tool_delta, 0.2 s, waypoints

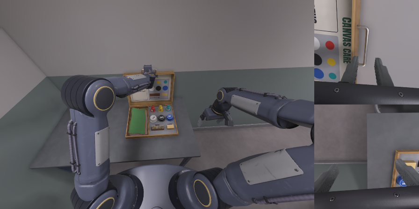R 300 529 319, 0 100 1, -99 0 -14, 109. L -60 399 655, -5 34 94, -2 -94 34, 30. Base. Head -3 49. Camera 780, 0 75 66, 100 0 0

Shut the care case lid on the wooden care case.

R500500500 L500500520500500499495 E501500
